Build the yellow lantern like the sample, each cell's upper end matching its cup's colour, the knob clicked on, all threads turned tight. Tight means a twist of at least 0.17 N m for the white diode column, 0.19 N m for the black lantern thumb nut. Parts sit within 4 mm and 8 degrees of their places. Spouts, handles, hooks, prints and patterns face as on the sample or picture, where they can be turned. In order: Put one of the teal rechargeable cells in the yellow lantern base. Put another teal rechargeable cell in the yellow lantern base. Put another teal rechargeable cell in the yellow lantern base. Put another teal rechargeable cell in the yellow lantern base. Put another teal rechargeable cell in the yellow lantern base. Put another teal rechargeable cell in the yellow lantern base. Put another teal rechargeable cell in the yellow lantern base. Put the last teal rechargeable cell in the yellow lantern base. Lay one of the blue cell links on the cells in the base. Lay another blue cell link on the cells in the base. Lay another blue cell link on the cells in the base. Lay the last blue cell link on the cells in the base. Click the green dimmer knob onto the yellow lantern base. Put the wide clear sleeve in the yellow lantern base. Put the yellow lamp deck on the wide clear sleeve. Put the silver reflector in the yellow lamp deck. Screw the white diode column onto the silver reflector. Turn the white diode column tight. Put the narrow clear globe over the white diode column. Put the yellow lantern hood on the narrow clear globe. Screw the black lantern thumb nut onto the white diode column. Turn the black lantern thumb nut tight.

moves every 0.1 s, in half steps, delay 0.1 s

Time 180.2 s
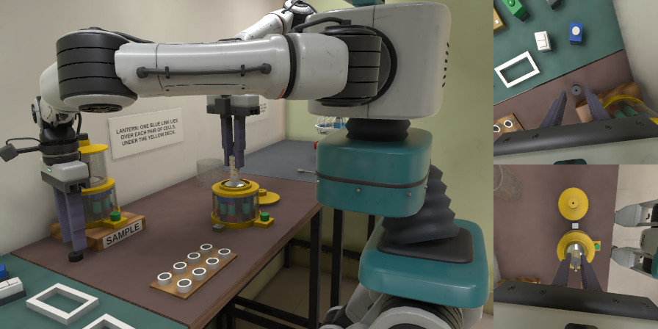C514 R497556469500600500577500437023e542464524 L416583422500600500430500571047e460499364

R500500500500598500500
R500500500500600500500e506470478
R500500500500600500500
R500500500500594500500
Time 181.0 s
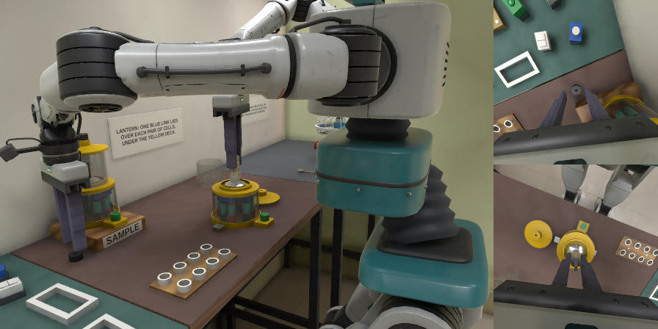C514 R497556469500600500465500406023e544454516 L416583422500600500430500571047e460499364

R499500498500534500500
R500500500500492500500
hold
hold
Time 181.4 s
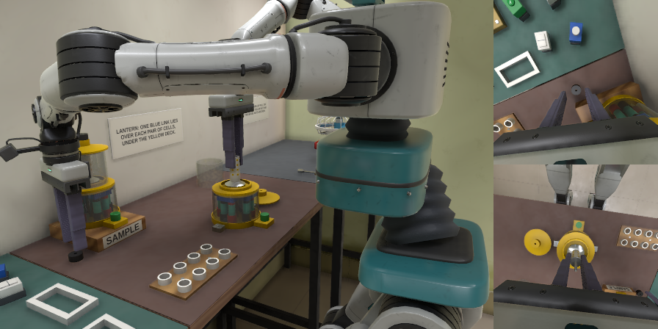C514 R497556469500600500452500412023e544453516 L416583422500600500430500571047e460499364

hold
hold
R500500500500522500500
R500500500500542500500
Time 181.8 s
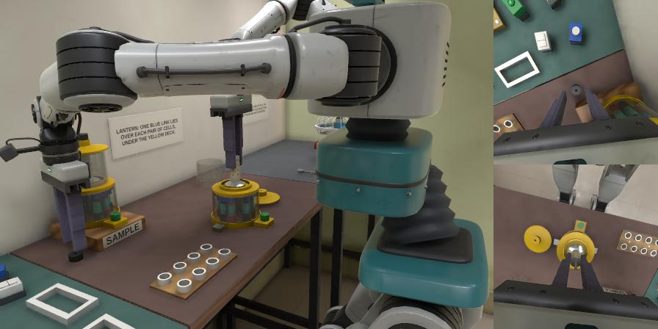C514 R497556469500600500454500411023e544454516 L416583422500600500430500571047e460499364

R500500500500532500500
R500500500500514500500
hold
hold
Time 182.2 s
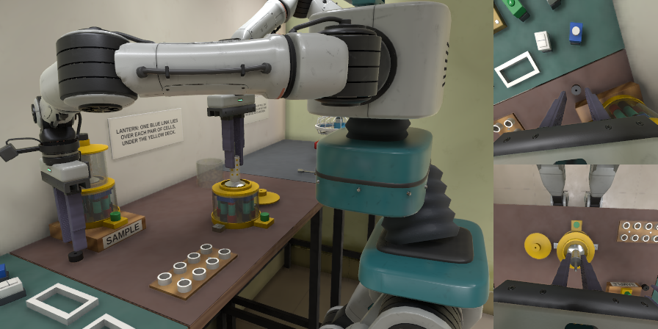C514 R497556469500600500440500420023e545452515 L416583422500600500430500571047e460499364

R500500500500504500511
hold
hold
hold
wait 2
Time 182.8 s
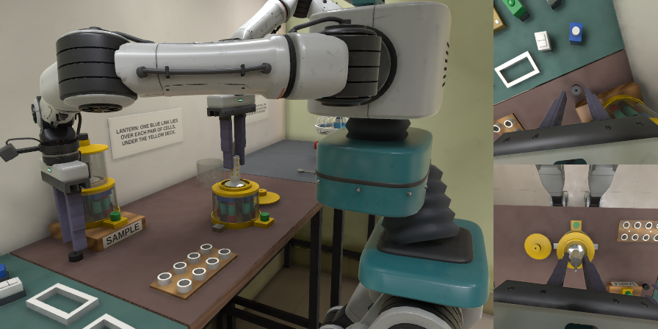C514 R497556469500600500439500421034e545452514 L416583422500600500430500571047e460499364

R500484500500506500500
R500454500500516500500
R500426500500524500500
R500410500500530500500
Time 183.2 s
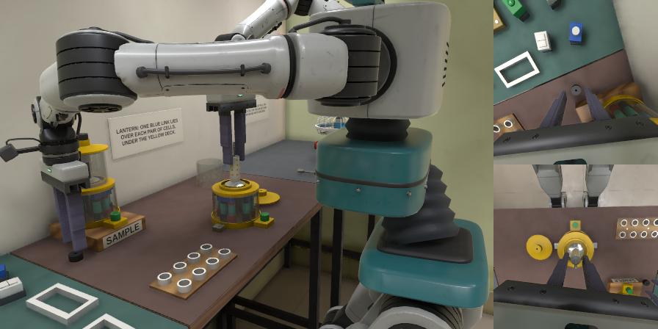C514 R497552469500600500434500425034e547450514 L415583422500600500430500571047e460499364

R497416511500532500500
R490438531500530500500
R483464554499530498500
R476488578499532498500
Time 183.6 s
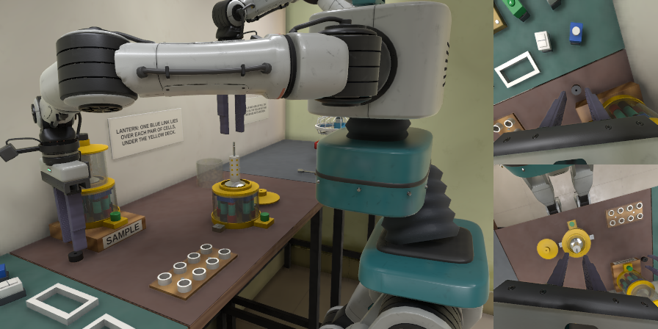C514 R496534473499600500419499442034e554443515 L416583422500600500430500571047e460499364

R472506592502534499540e509508523
R471516593502536499540e502514524
R470522591500538500540e497532539
R470526591501536502540e496546549
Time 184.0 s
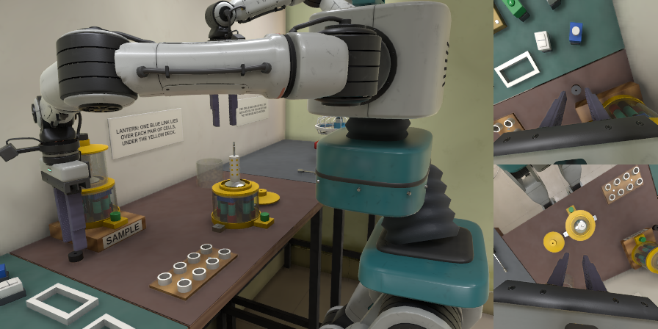C514 R490534491500600500406500465034e556446520 L416583422500600500430500571047e460499364

R472530592503536501540e495550547
R472532588500536500540e492552542
R473536585500536500527e489550534
R474540587503536501500e487552530
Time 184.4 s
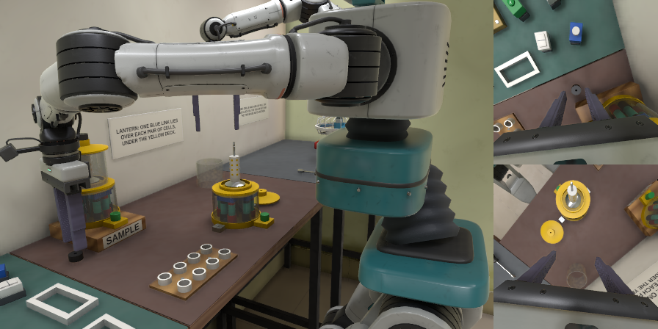C514 R484541511500600499400500493108e554457531 L416583422500600500430500571047e460499364

R473544585503536501500e486550524
R472546583501538502500e483546514
R474552579501536502500e483554514
R476558574503536501500e481558511
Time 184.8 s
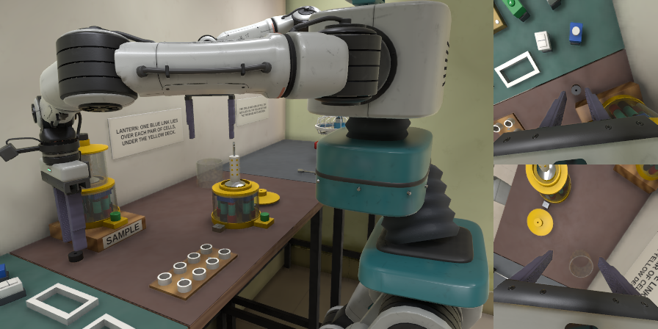C514 R478550530500600499402500522114e551468536 L416583422500600500430500571047e460499364

R480562562500534500500
R486562543501530502500
R492548526503522501500
R496522509
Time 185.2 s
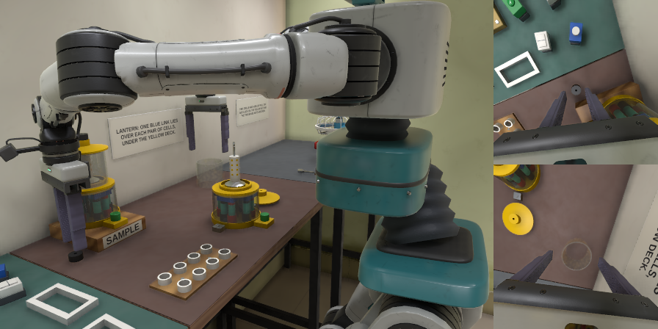C514 R474564544500600499411501546114e547480537 L415583422500600500430500571047e460499364

hold
hold
hold
hold
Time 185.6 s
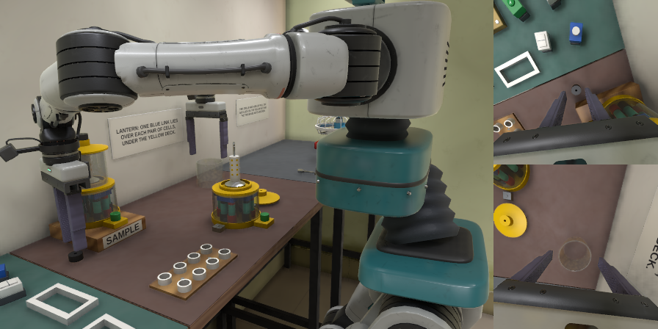C514 R473567545500600500413500550114e546482537 L416583422500600500430500571047e460499364

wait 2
R501522502
R502544503e503534510
R504552502e501536509
R501546502498502501500
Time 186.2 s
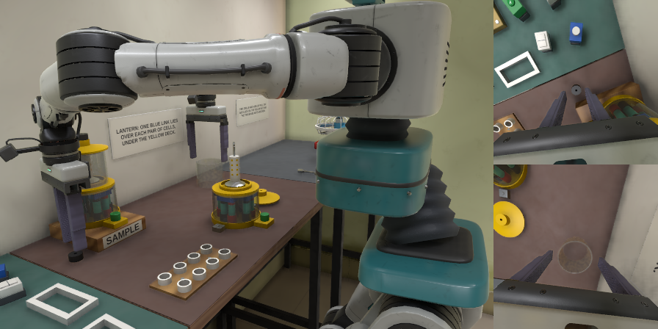C514 R473572545500600500413500550114e546485538 L416583422500600500430500571047e460499364

R500528500
R500512500
hold
hold
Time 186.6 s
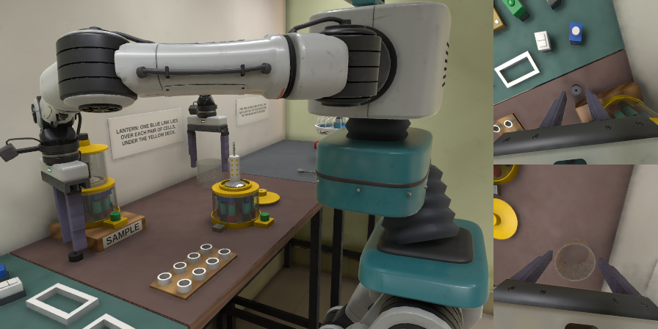C514 R474578546500600499414500550114e545489538 L416583422500600500430500571047e460499364

R500500500500500500473
hold
hold
hold
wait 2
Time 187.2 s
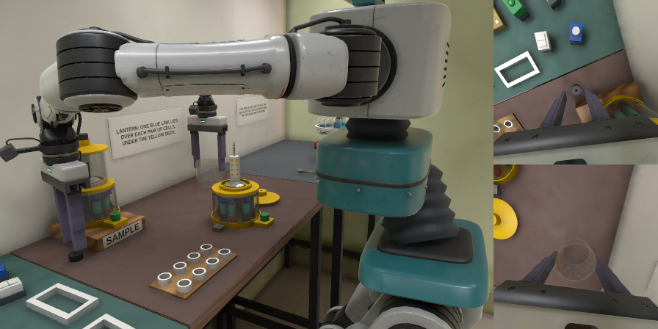C514 R474578546500600499414500550090e545489538 L416583422500600500430500571047e460499364

hold
R500500500500500500497
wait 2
R502470499500498500500
R502438496500496500500
R503414485500496500500
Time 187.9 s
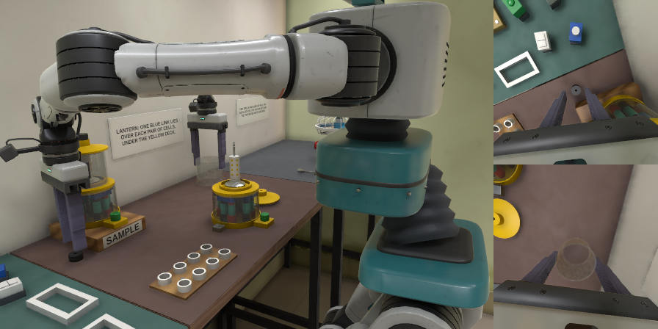C514 R474574546500600500413500549090e546488539 L415583422500600500430500571047e460499364

R509408472500494500500
R514408457500492500500
R517412446500492500500
R519420436499492498500
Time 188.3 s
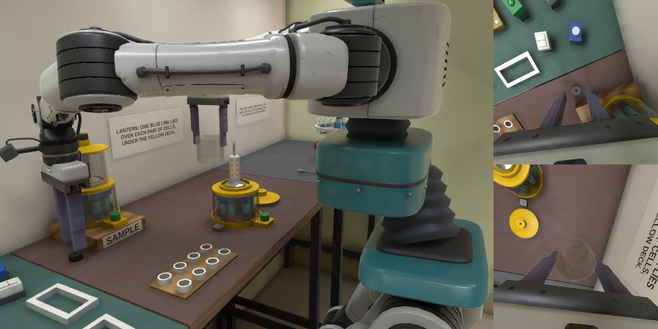C514 R476554538499600500411499545090e550476539 L416583422500600500430500571047e460499364

R523428427499492498500
R524436422499492498500
R525442419499494498500
R526448413499494498500
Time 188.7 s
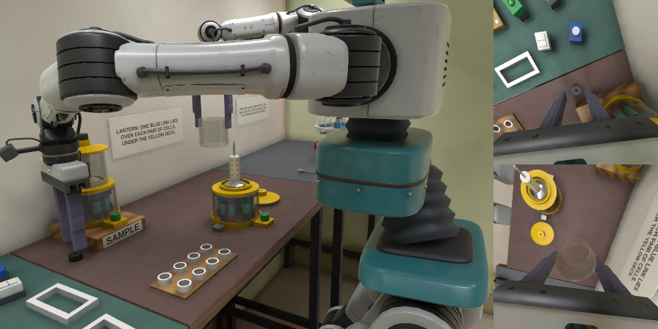C514 R481538522500600500408500540090e554466537 L416583422500600500430500571047e460499364

R527452411500492500500
R527456411500492500500e506460474
R529460410499492498500
R528466405499492498500
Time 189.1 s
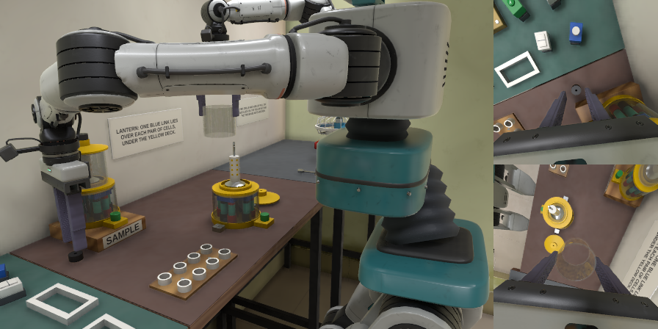C514 R487528502499600501406499534090e556457532 L416583422500600500430500571047e460499364

R528470405498492501500
R528476405498492501500
R528482405499494498500
R525496416499494498500
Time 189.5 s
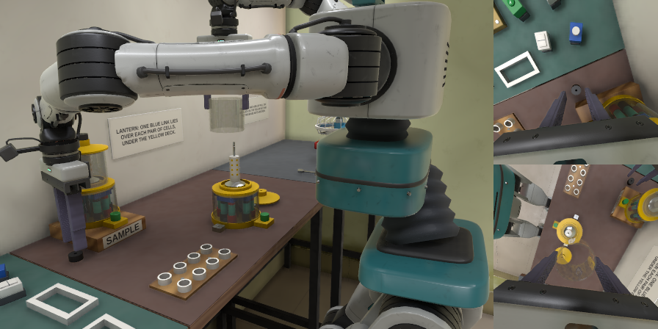C514 R493522481499600500404499529090e555450525 L416583422500600500430500571047e460499364

R520508435499494498500
R510508464
R503504489
R500500500498500501500
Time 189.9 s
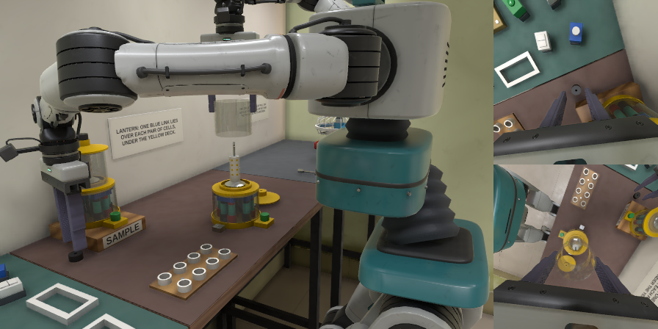C514 R497523469500600500403500526090e552448519 L416583422500600500430500571047e460499364

hold
R500504500
R500530500
R498560501
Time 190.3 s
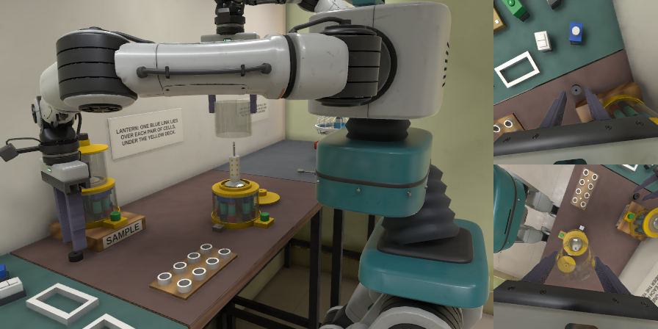C514 R497524469500600500403500526090e553448520 L416583422500600500430500571047e460499364

R498582501
R499592498
R501590497
R500580500
